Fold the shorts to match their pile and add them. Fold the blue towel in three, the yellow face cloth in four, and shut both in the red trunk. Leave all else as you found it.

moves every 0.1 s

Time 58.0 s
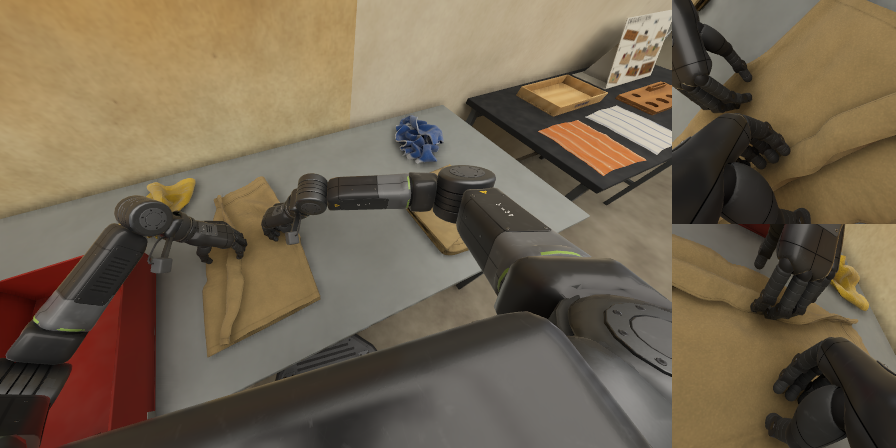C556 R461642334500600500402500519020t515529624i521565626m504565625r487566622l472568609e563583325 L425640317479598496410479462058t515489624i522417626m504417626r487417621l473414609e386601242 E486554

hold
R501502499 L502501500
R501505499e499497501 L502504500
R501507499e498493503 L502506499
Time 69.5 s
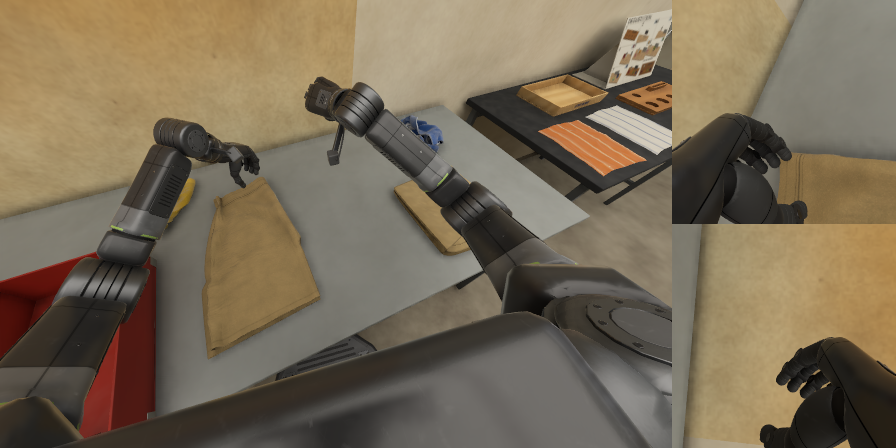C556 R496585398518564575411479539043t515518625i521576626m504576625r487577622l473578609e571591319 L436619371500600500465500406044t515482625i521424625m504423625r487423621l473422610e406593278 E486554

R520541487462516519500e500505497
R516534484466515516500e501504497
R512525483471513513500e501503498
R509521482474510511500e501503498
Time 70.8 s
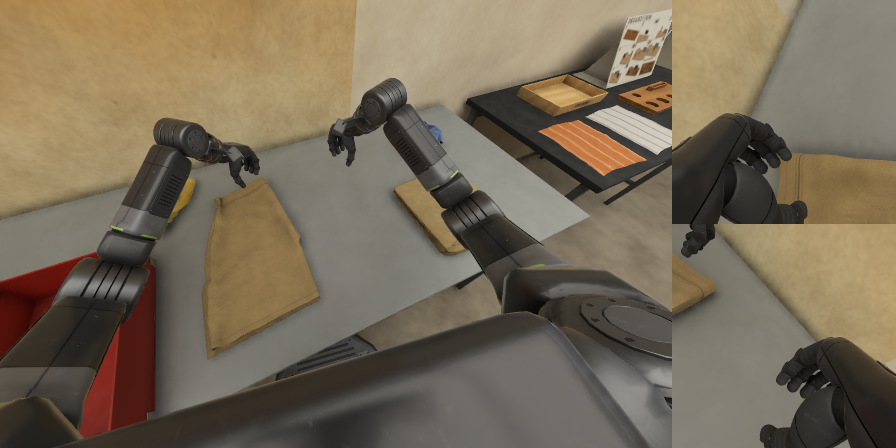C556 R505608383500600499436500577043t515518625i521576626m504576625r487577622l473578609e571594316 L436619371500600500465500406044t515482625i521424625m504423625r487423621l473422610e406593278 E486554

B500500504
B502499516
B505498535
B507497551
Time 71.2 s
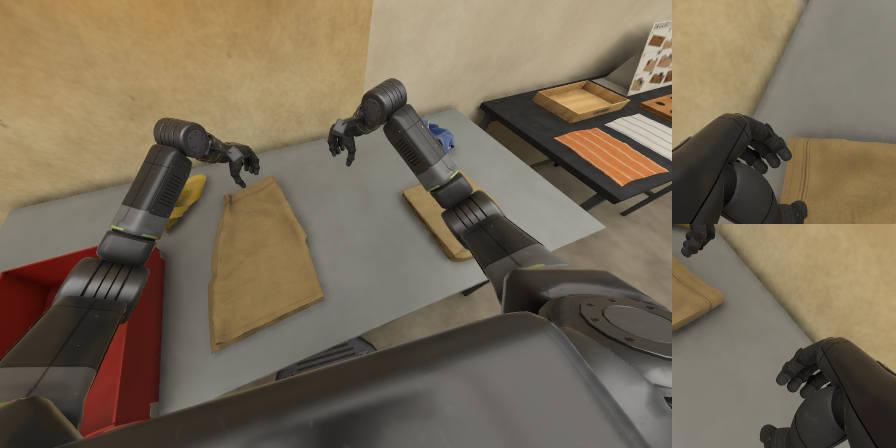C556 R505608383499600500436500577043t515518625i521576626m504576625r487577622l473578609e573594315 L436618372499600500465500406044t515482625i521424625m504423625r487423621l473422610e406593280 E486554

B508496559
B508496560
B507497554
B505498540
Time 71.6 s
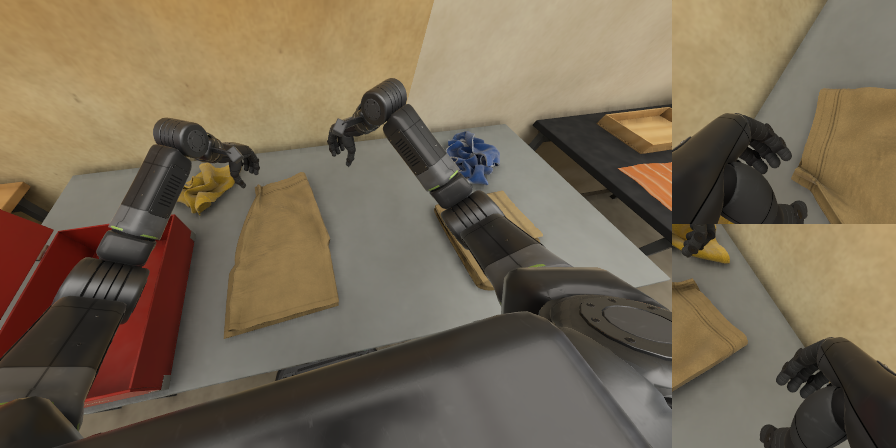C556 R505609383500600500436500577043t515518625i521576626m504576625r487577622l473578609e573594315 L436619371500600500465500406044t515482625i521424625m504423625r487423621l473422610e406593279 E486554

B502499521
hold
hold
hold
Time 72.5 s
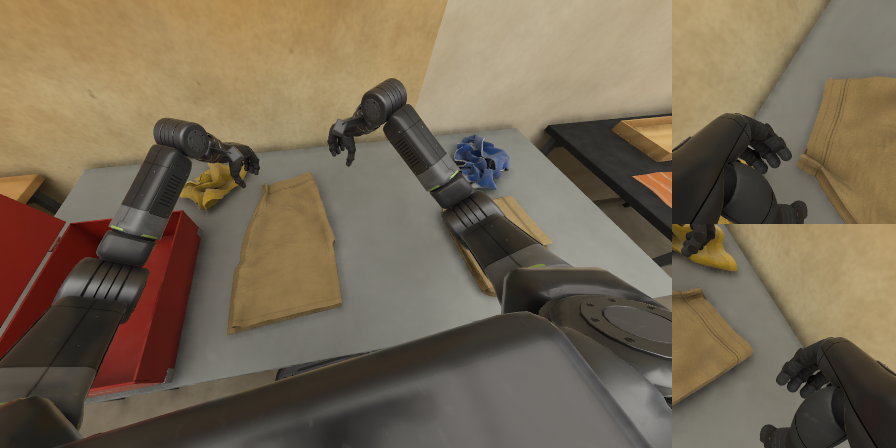C556 R505609383500600500436500577043t515518625i521576626m504576625r487577622l473578609e571594316 L436619371500600500465500406044t515482625i521424625m504423625r487423621l473422610e406593278 E486554

R491502503500498500500t500506500i500494500m500495500r500494500l500494500 L503500502t500494500i500505500m500504500r500505500l500503500
R482506508500496500500 L505502507
R473512512500495500500t500501500i500499500m500498500 L507505511500499500500m500504500r500505500
R469516513501494500500t500507498i500497499m500498499 L509508512t500497499i500501500m500501500l500504500
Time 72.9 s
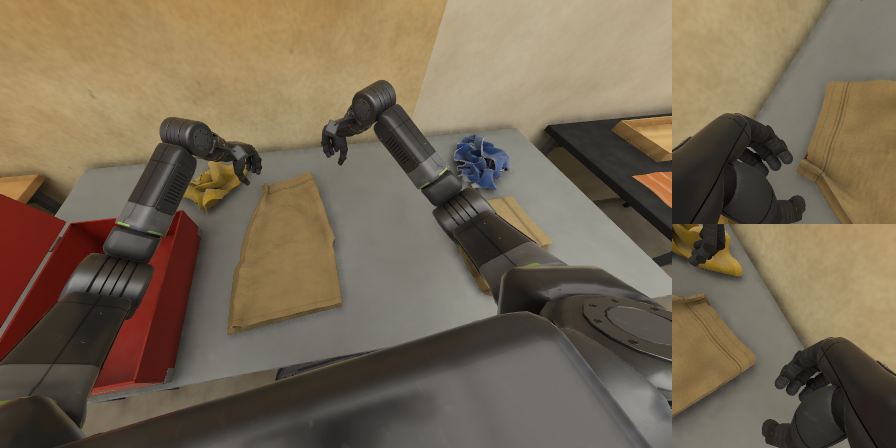C556 R498612387500600499433500574033t515523625i521571626m504572625r487571622l473573609e565593318 L438620374500600500466500406034t515477625i521429625m504427625r487428621l473424610e408593280 E486554

R469519512501493500500t500501500i500499500m500498500 L510510512500499500500t501489497i500505499m500502499
R471520511501493500500 L509512511501498500500t500499500i499500500m500499500
R473522510501493500500 L509514510t501494499i500503500m500502500
R475523509501493500500t500499500 L508516510t500506502i500499501m500501501
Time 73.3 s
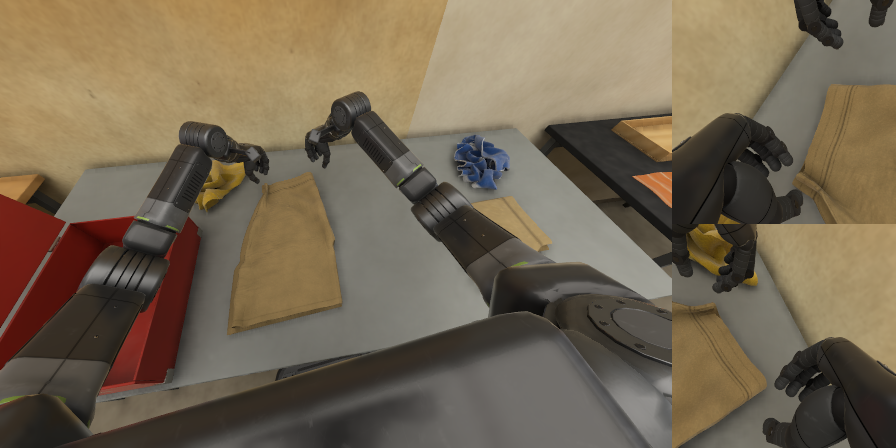C556 R486621391500600500426500567031t515524625i521570626m504570625r487571622l473573609e554592320 L442625379500600500468500405028t515472624i521431625m504428625r487429621l472427610e414593283 E486554

R478525508500495500500 L507517510500499500500m500502501
R481527506500496500500 L507518508
R484527504 L506520507t500502500m500501500
R488525503 L505521505
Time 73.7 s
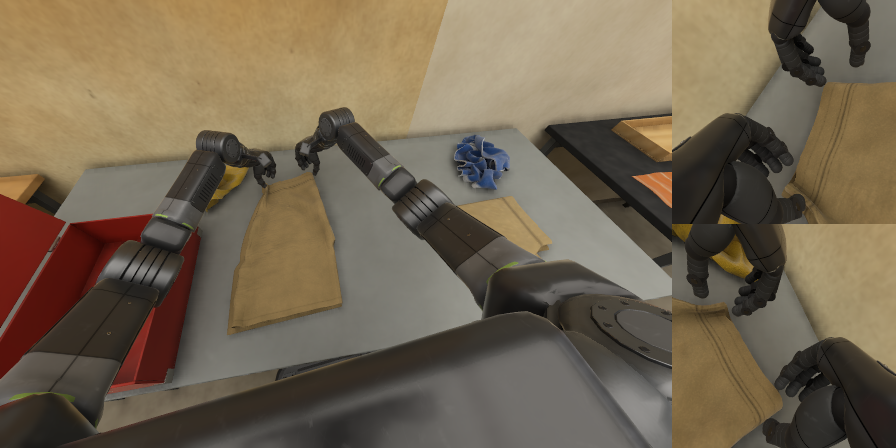C556 R477632395500600499422501562031t515524624i521570626m504570625r487571622l473573609e544590320 L444634384500600500468499405031t515476625i521430626m504430626r487429621l472427610e419593285 E486554

R491522501 L504518504
R494517500 L503514502
R497509500 L502507501
hold
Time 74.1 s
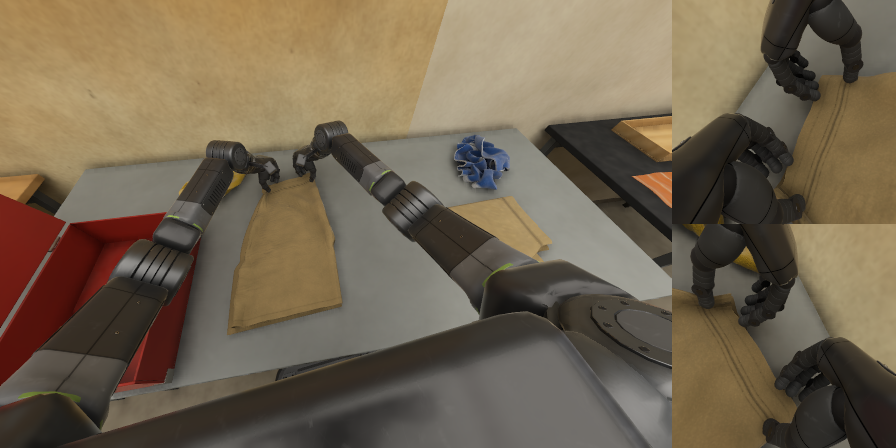C556 R474640395500600499422501562031t515524624i521570626m504570625r487571622l473573609e540591319 L446640385500600500468500405031t515476625i521430626m504430625r487429621l472427610e422593286 E486554

hold
hold
R501499498
hold
R501501499 L500501499
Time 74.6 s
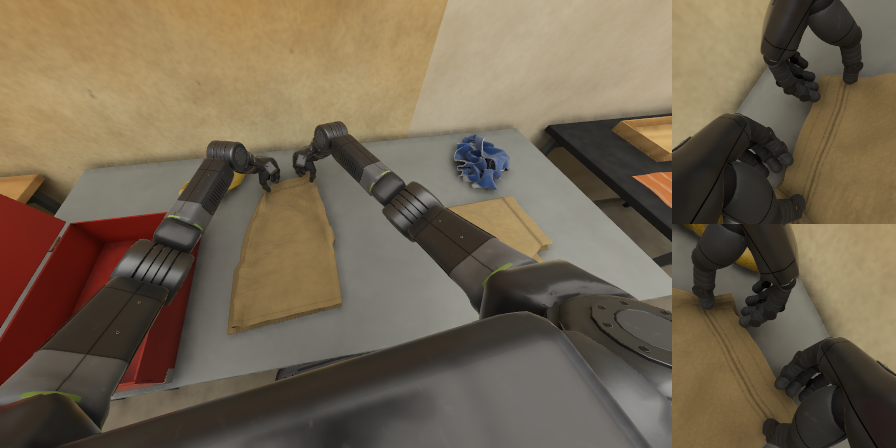C556 R474640395500600500422500562031t515524624i521570626m504570625r487571622l473573609e540591319 L446640385500600500468500405031t515476625i521430626m504430625r487429621l472427610e422593286 E486554

R500503499 L500504499
R500506499 L501506499
R500507499 L500506499
R500507499 L500507498
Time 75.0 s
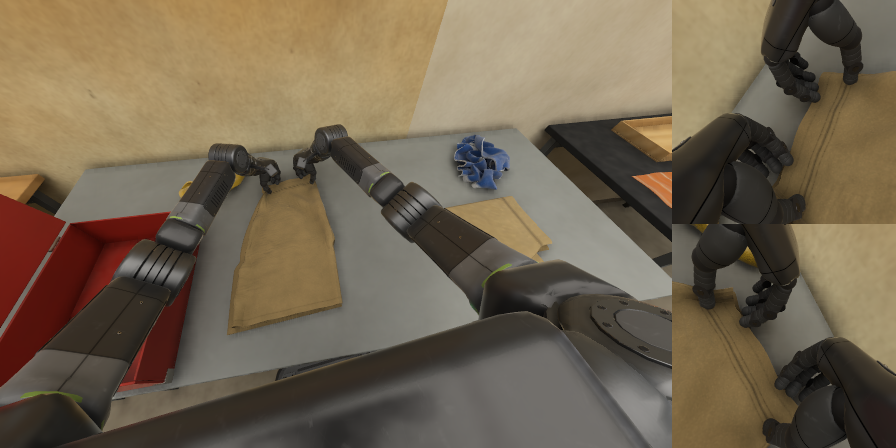C556 R474643395500600500422500562031t515524624i521570626m504570625r487571622l473573609e539591319 L446643385500600500468500405031t515476625i521430626m504430625r487429621l472427610e423594286 E486554

R500506499 L500507498
R501505499 L500505499
Rt499500500 L500503499
hold
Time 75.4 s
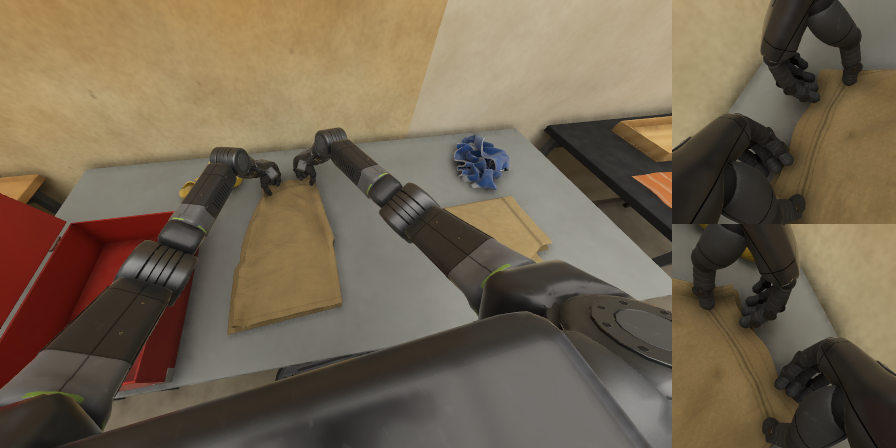C556 R474644396500600500422500562030t516524624i521570626m504570625r487571622l473573609e538591319 L446644386500600500468500405031t515476624i521430626m504430625r487429621l472427610e423594287 E486554

R501502499
Rt498499500
Li500499500
Rt499504500i500494500m500495500r500494500l500495500 Lt500495500i500505500m500505500r500505500l500504500
hold
Ri500493500m500495500r500494500l500495500 Lt500495500i500506500m500505500r500505500l500505500
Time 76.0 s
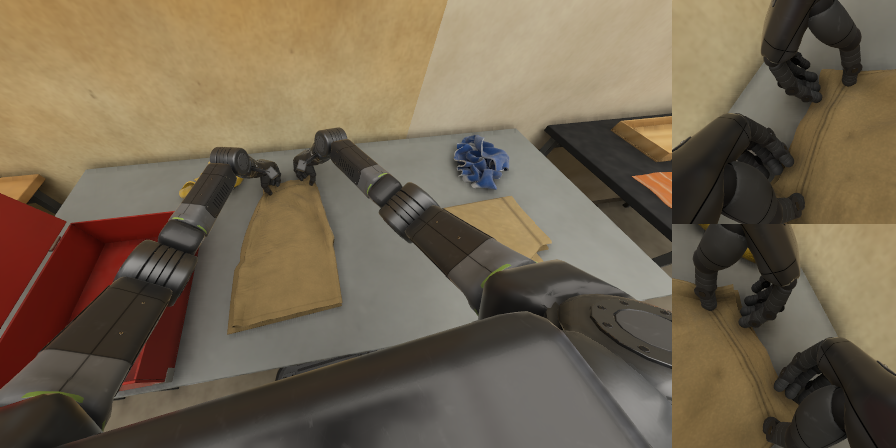C556 R474644396500600500422500562026t515525624i521566626m504567625r487566622l473569609e538591319 L446644386500600500468500405026t515474625i521433626m504433626r487433621l472430610e423594287 E486554

Rt500505500i500493500m500495500r500494500l500495500 Lt500494500i500507500m500506500r500505500l500505500
Ri500493500m500495500r500494500l500495500 Li500507500r500505500l500506500
Rt499505500i500492499m500494500r500494500l500495500 Lt500494499i500508499m500506499r500505500l500506500
Rt499506500i500491499m500494500r500494499l500495500 Lt500494500i500509499m500506500r500505500l500506500
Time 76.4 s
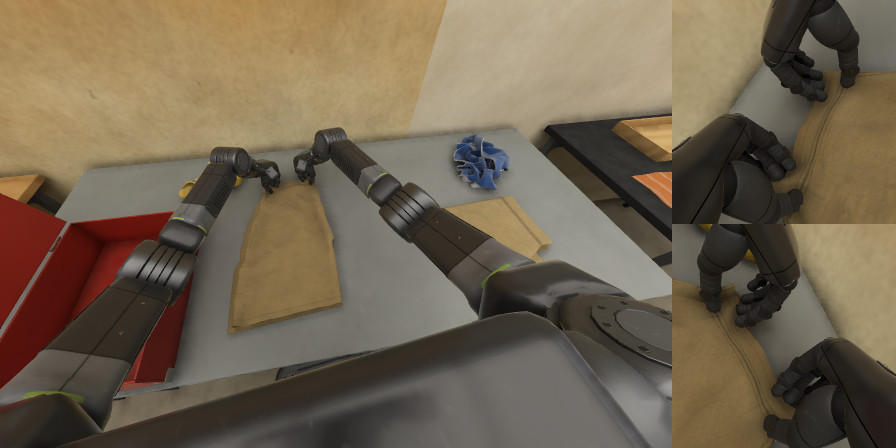C556 R474644396500600500422500562017t516528625i521560626m504561626r487559622l472563609e538591319 L446644386500600501468501405017t515470625i521438626m504439626r487439621l472437610e423594287 E486554

Rt499507499i500492499m500494499r500494499l500495500 Lt500494500i500509499m500506500r500505500l500506500
Rt499508499i500492499m500494499r500494500l500495500 Lt500494500i499503499m500505500r500505500l500506500
Rt499508499i500492499m500495500r500495500l500495500 Lt500492499m500506499r500505500l500506500
Rt499502499i500492498m500495500r500495500l500495500 Lt500491499m500506499r500505500l500506499
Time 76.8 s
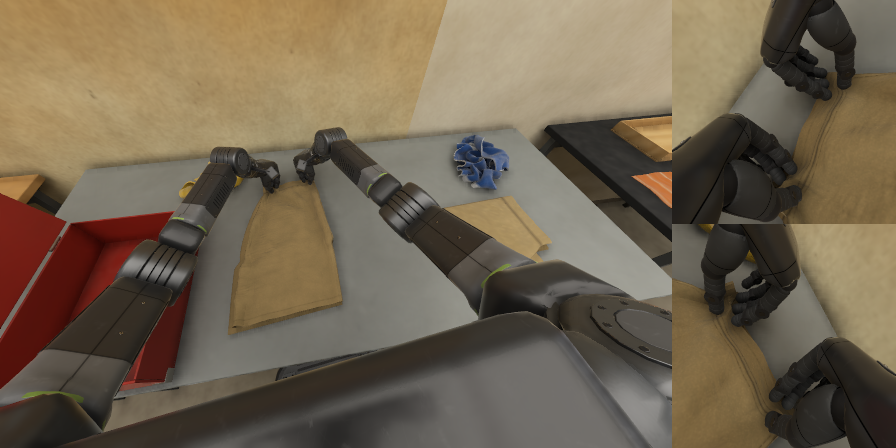C556 R474644396500600500422500562007t516531625i522554626m504554625r487552622l472557609e538591319 L446644386500600500468500405008t515466625i521441626m504445626r487445622l472445610e423594287 E486554

Rm500495500r500495500l500495500 Lt500491499m500506499r500505500l501506499
Rm500494499l500495500 Lt500497499m500506499r500505500
Rt500503499i499500500m500498499l500495500 Lm500506499r500506500
Rt501519495i498493497m500496497 Lt501480493i500509497m500505497r500502500l500499500
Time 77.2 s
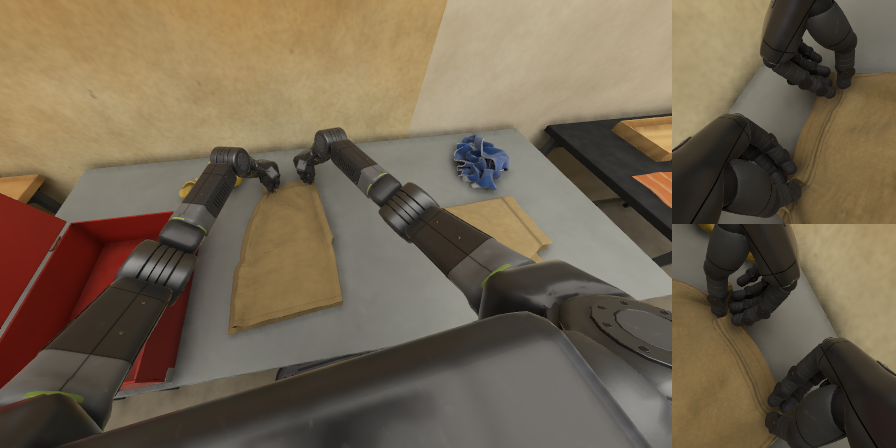C556 R474644396500600500422500562004t515531624i521549625m504550626r487547622l472550609e538591319 L446644386500600500468500405004t516464625i521441626m504449626r487450622l473450609e423594287 E486554

Rt503533487i498485493m500493495 L499503498t503465484i499517493m501508494
Rt505540479i498480489m501490494l501500500 Lt505456475i499522490m501511493
Rt505536480i498480489m501489494 Lt505460476
hold
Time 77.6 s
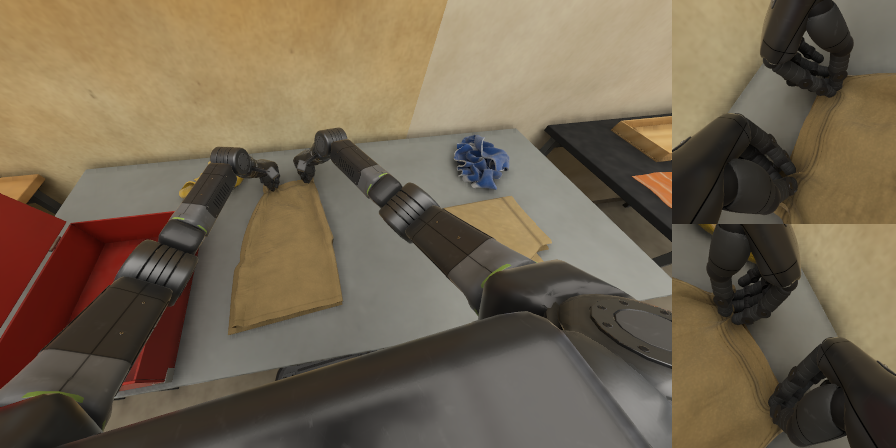C556 R474644396500600500422500562000t515541622i521547625m504551625r487547622l472549609e538591319 L446644386500600500468500405000t515457624i519442625m501449625r487451622l472449609e423594287 E486554

Rm501487494 Lr500501500
Ri497478488 Lt506462477l500501500
Rt506531482 Li501523489
hold
R502499498t506531482 L499499497m504512494
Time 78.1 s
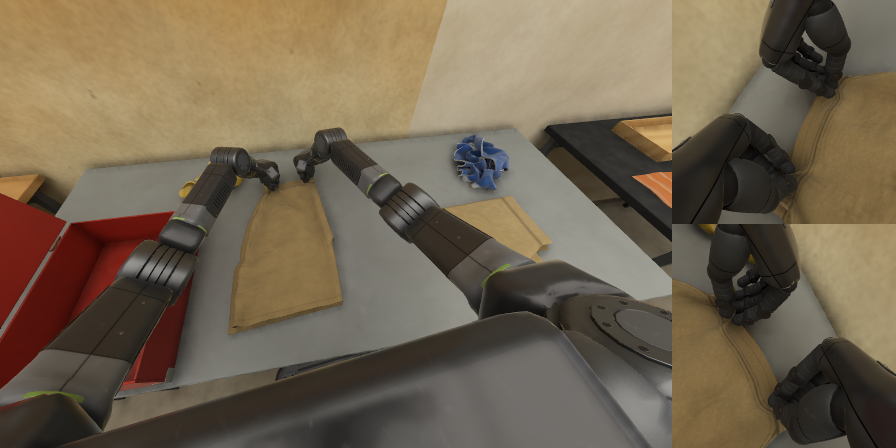C556 R474644396500600500422500562000t514544621i521548625m502548625r487547622l473549609e538591319 L446644386500600500468500405000t515456623i519441626m501449625r487451622l472450609e423594287 E486554

R503494496m503489494 L499494495
R503487493t507531482i497477487 L500488492
R503480489 L502481488i500524489
R504477485 L504476486
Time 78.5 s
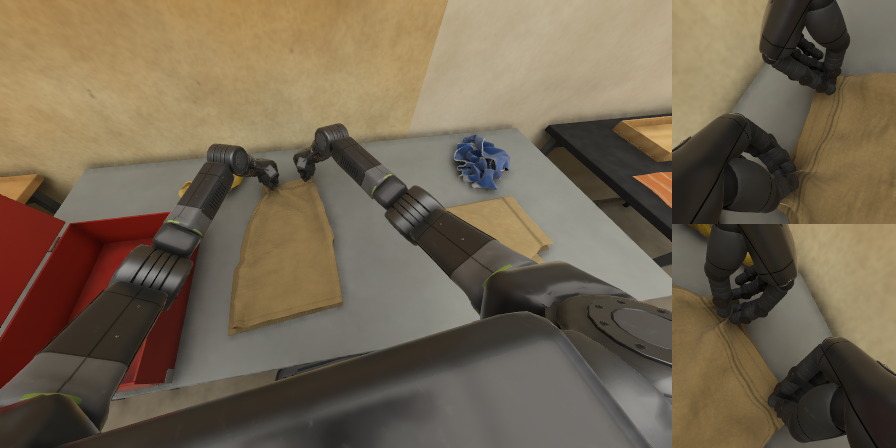C556 R475640393500600500422500562000t513547621i521548625m504547624r487547622l473549609e543593318 L446640382500600500468500405000t518456624i521441626m508447626r487451622l472450609e421596284 E486554

R505477484 L504476485
R504479484 L504478484
R504480484 L504480483
R504483485i497480489m501493494r500504500l500504500 L504483485
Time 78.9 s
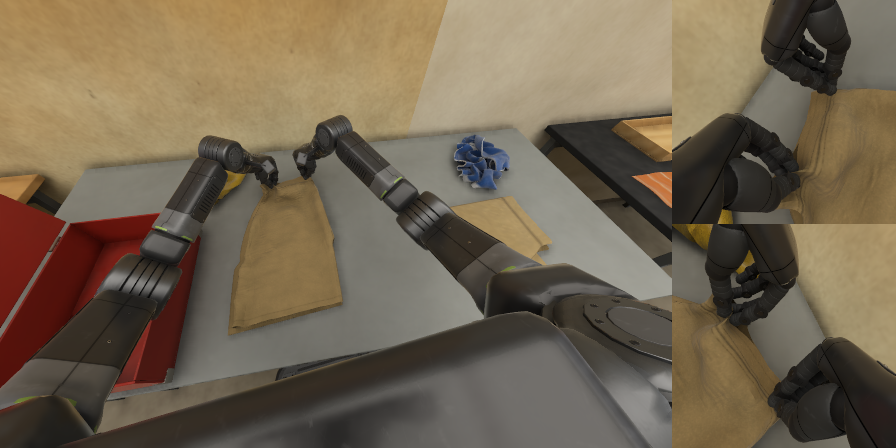C556 R477631387500600500422500562000t513547621i521548625m504547624r487547622l473549609e549596317 L448631376500600500469500405000t519456624i524441626m509447627r487451622l472450609e416597281 E486554

R503487487 L503487488
R502492491t506526485i497482490m501493495 L502492492
Rt504518490i498486493m500495497 L501496496
Rt502510494i499491496m499497499
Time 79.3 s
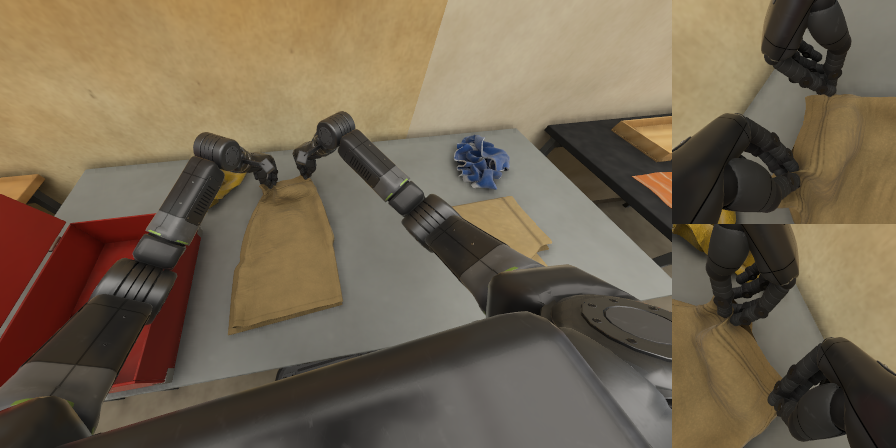C556 R478628383500600500422500562000t514548621i522550625m505548624r487551622l473553609e551597317 L449628373500600500469500405000t519456624i524441626m509447627r487451622l472450609e414598280 E486554

Rt501501498i500494498m499500500
Rt500493501i502498500m499502502
Rt500492501i500500501
Rm499503501
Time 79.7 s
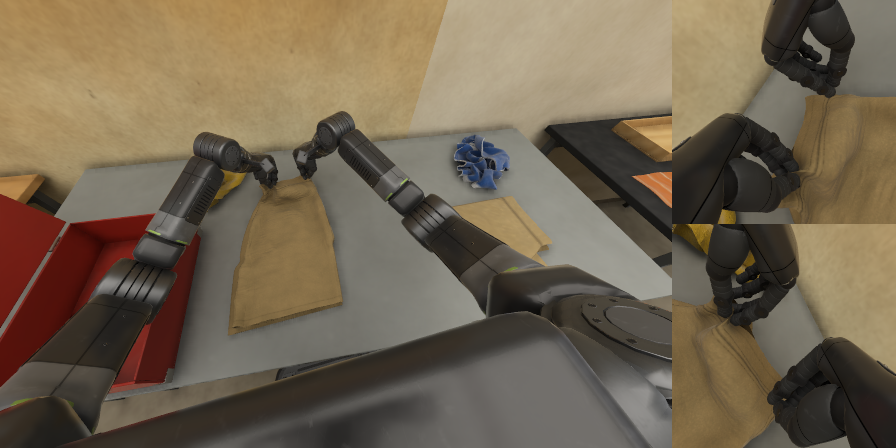C556 R478628383500600500422500562000t514544621i523551626m503549625r487551622l473553609e551597316 L449628373500600500469500405000t519456624i524441626m509447627r487451622l472450609e414598280 E486554

Rt500497501m500501500 L501499499
Rt502513496i499493497m501497498
Rt504528487i498485492m501492495
Rt506533481i498482490m502490494
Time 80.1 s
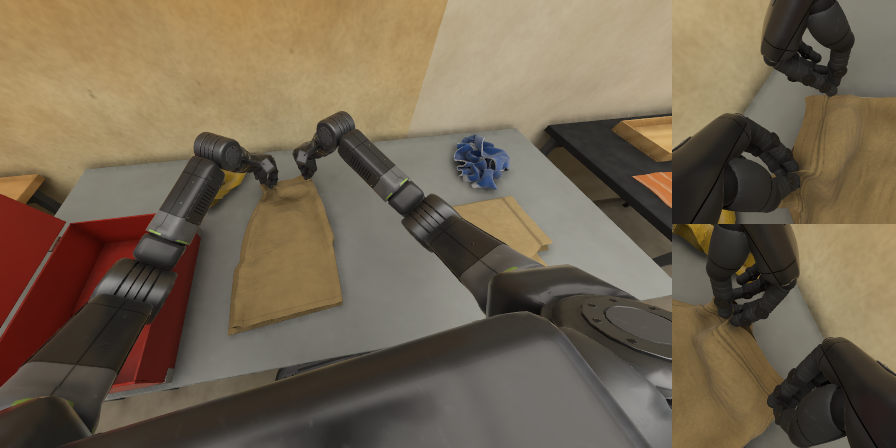C556 R478628383500600500422500562000t513543621i522547625m503549625r487551622l473553609e551597317 L449628373500600500469500405000t519456624i524441626m509447627r487451622l472450609e414598280 E486554

Rt505524487i500486493m502493496
R500499500t506518490i504489495m502494497 L500499500
R499501505t505505496i505499499m500502499r500507501l498507501 L499504505
R497504511t502482502i503518503m499518502r500519501l498516502 L498509510
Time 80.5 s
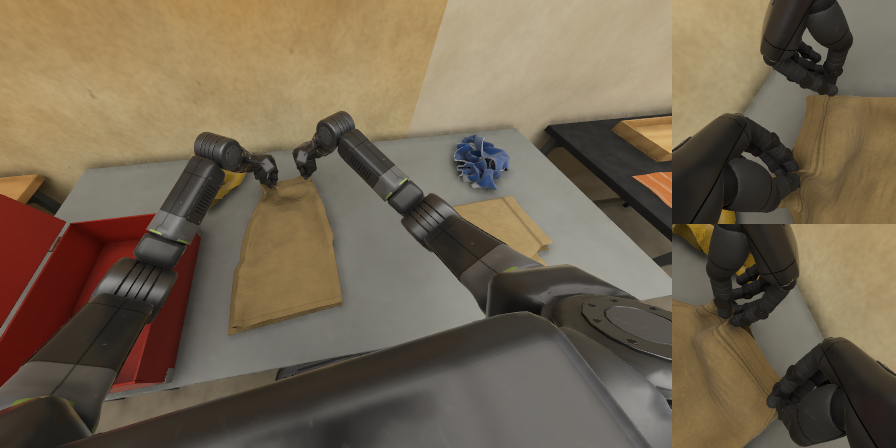C556 R477628384500600500422500562000t513548618i524545623m503551625r487552622l472555610e550597317 L449628374500600500469500405000t519456624i524441626m509447627r487452622l472450609e415598280 E486554

R496508516t500464504i501536505m500527502r500522500l499524501 L496516515
R495510519m500521501r500522499l501522499 L495520519
R495510518t500479501i499519499m501515499l502514498 L495523519
R497510515t501492501i498506499m501507499 L496522517
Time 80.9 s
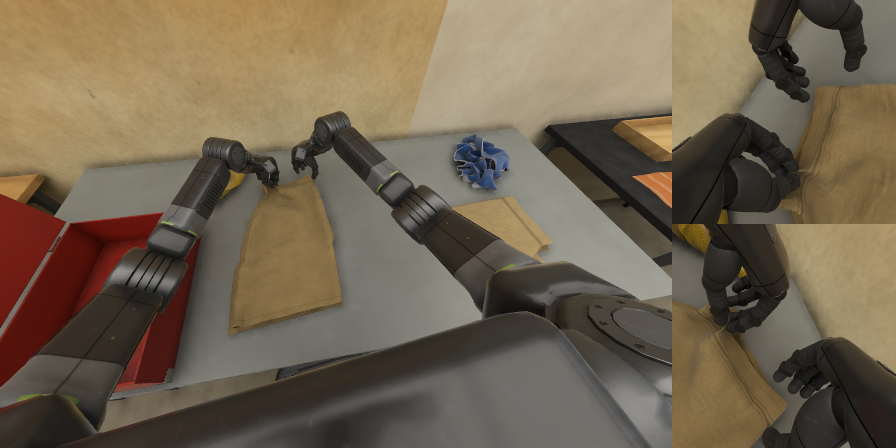C556 R475632392500600499422501562049t513514622i525580628m502577626r487579622l472581610e544592319 L447637382500600499468499405000t519456624i524441626m509447627r487452622l472450609e420595284 E486554

R498507510t501498501i498502498 L497518513
R499505506i499500499 L498512508
L500506503
R500500500i499499500m501499500
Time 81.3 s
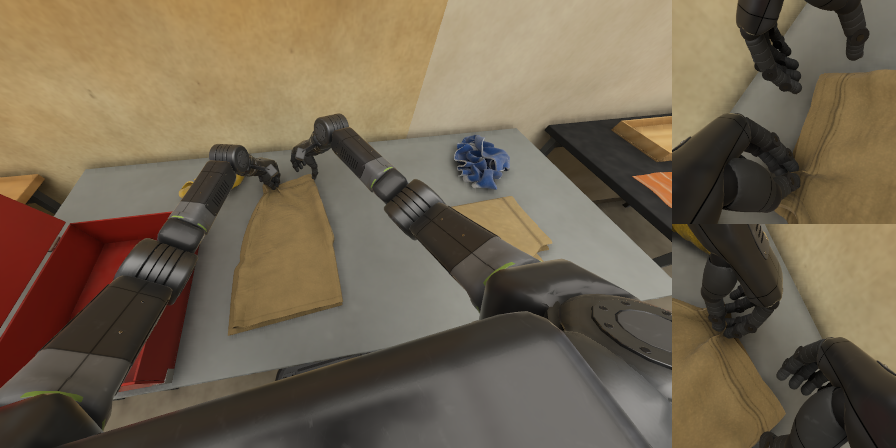C556 R475635395500600499422500562055t514512623i522582626m503581626r487581622l472582609e541590320 L446643386500600500468499405000t519456624i524441626m509447627r487452622l472450609e424594287 E486554

Rt501501501
hold
Rt501501501i499499499m500500499 Lt502463478i496523490
Lt500477488i497514494m496505496r500492501l498492502
Rt500501500 Lt497507499i499495499m496488499r499479502l497481502
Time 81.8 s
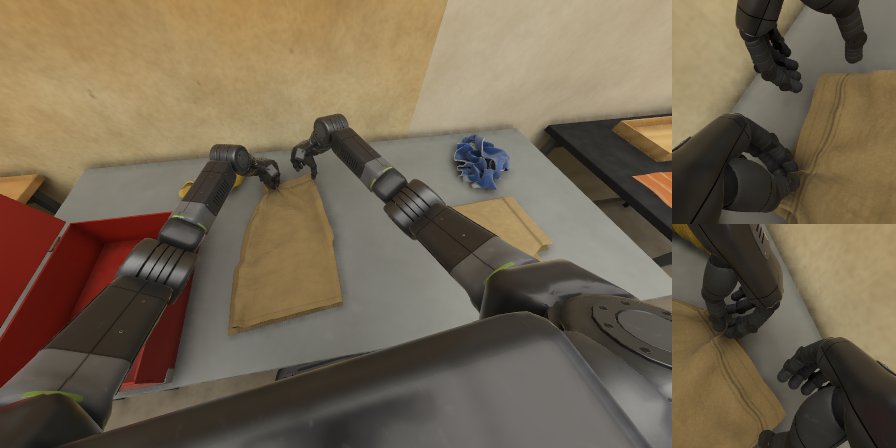C556 R474635395500600500422500562052t515513625i521580625m504580625r487581622l472583609e541590320 L446643386500600500468500405000t518455623i522441626m506446626r487447623l471446610e424594287 E486554

Lt496529501i499484500m497475499r500471500l499473501
Lt497534501i499478499m498477499r501480499l502476499
Li499482500m499483499r502492498l502486498
Lt500510500i499492500m499493500r501494499l502493499
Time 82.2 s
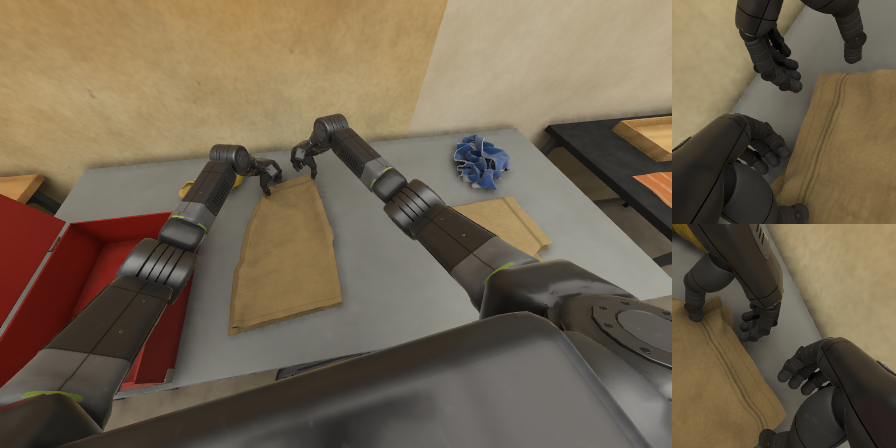C556 R474635395500600500422500562051t515513624i521580625m504581625r487581622l472583609e541590320 L446643386500600500468500405052t515487624i521419625m504421625r488424622l472419610e424594287 E486554

hold
Li500501500
hold
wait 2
L500491498
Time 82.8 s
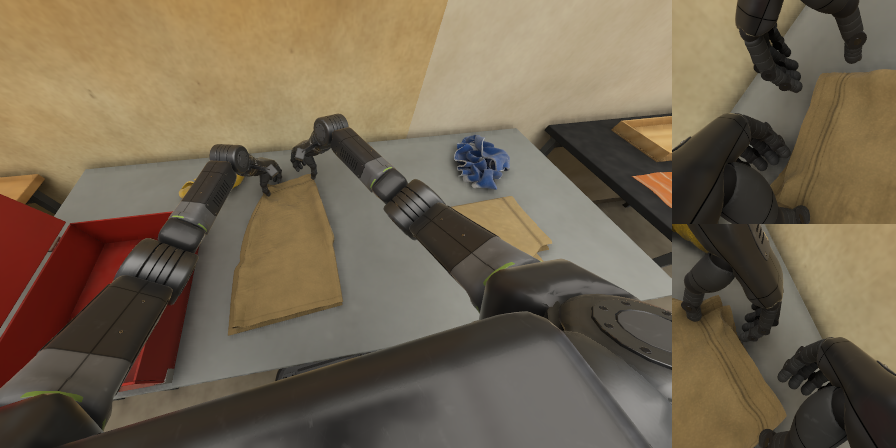C556 R474635395500600500422500562051t515513624i521580625m504581625r487581622l472583609e541590320 L446643386500600500468500405053t515487625i521420625m504419625r488419622l472417610e424594287 E486554

L500483497
L500479497
L500481497
L500487498
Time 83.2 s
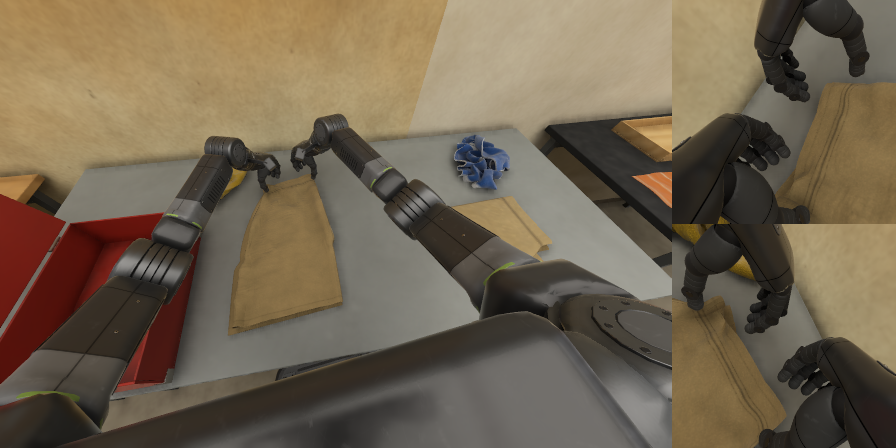C556 R474635395500600500422500562051t515513624i521580625m504581625r487581622l472583609e541590320 L446636385500600500468500405053t515487625i521420625m504419625r488419622l472417610e422593287 E486554

hold
hold
hold
R498504501499501499500 L500504502499499500500
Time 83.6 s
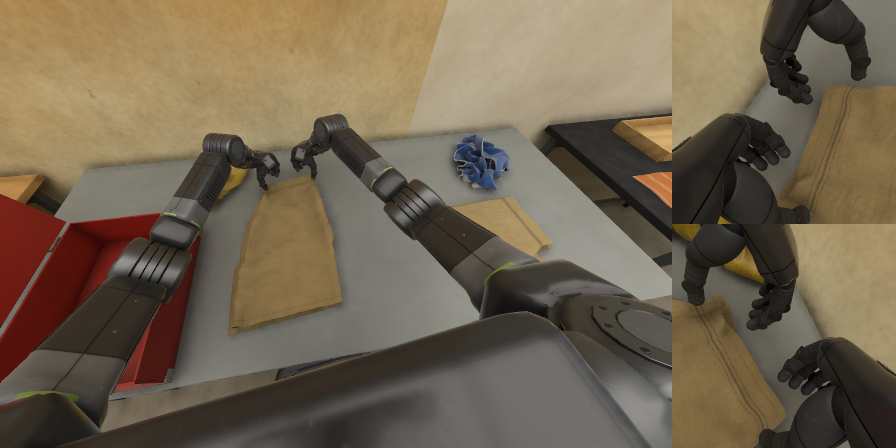C556 R474635395500600500422500562051t515513624i521580625m504581625r487581622l472583609e541590320 L446635385500600500469500405053t515487625i521420625m504419625r488419622l472417610e421593287 E486554

R496510504498503498500 L500510505497498501500
R494514506498504497500 L500514506496498501500
R495513506498503497500 L500513506496498501500
R497507502499502498500 L500507503498498501500
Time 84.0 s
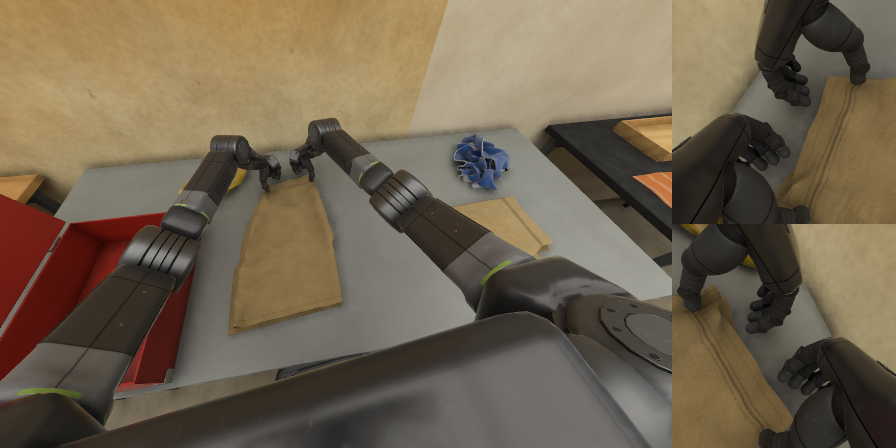C556 R472641398504600496425506566051t515513624i521580625m504581625r487581622l472583609e533585320 L446641388499600494472494404053t515487625i521420625m504419625r488419622l472417610e427589290 E486554

R500501500500501499500
L500499498
hold
hold
R500499498
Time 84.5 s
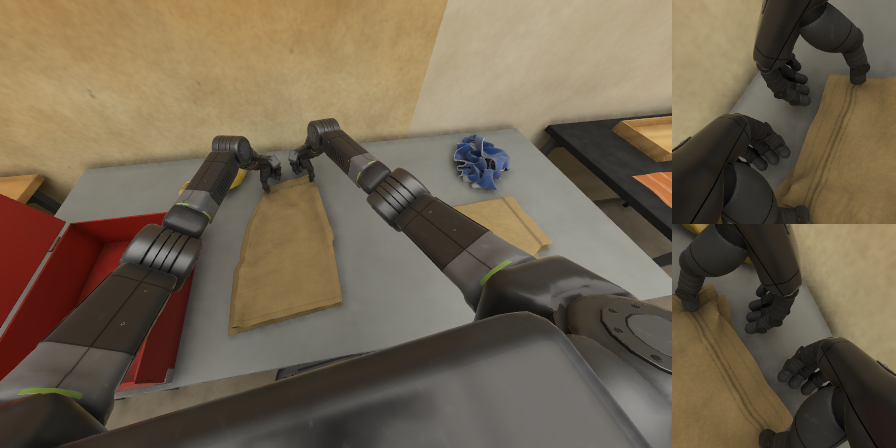C556 R472641398505600496425506566051t515513624i521580625m504581625r487581622l472583609e531584321 L446641388498600494472494404053t515487625i521420625m504419625r488419622l472417610e427588291 E486554

R500500498 L500500499
R500503498 L500503499
R501506498 L501506499
R501506498 L501507499
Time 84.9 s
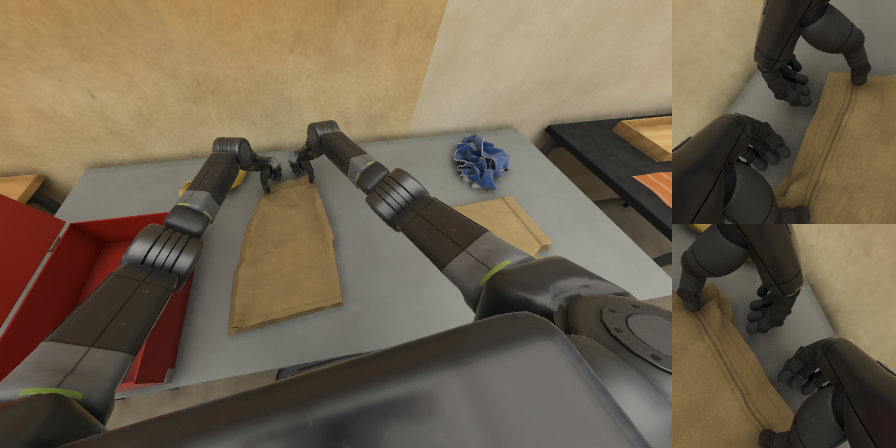C556 R472643398505600496425506566051t515513624i521580625m504581625r487581622l472583609e531584320 L445643388498600494472494404053t515487625i521420625m504419625r488419622l472417610e428589291 E486554

R501507499 L500506498
R501507499 L500506498
R500505498 L500505499
hold
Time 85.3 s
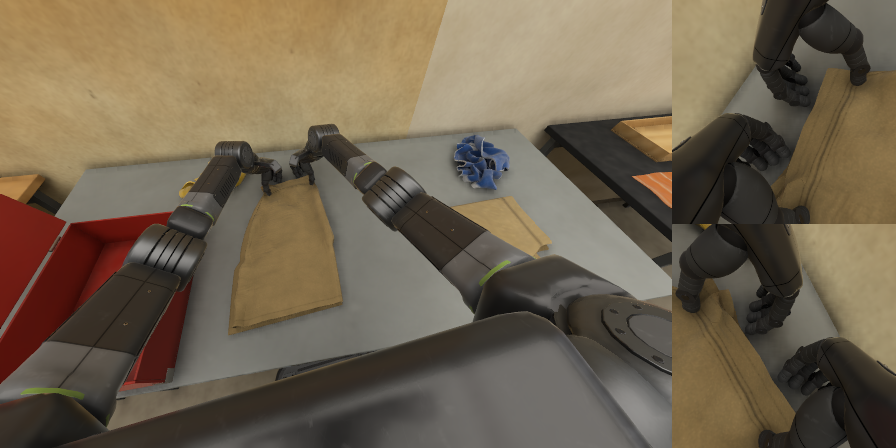C556 R472645399504600496425506566052t515513624i521580625m504581625r487581622l472583609e529583321 L446645389498600495472494404052t515487624i521420625m504420625r488419622l472417610e429589292 E486554

Lt500499500
Rt501501500i501501500 L500504498
hold
R502504498 Li500499501
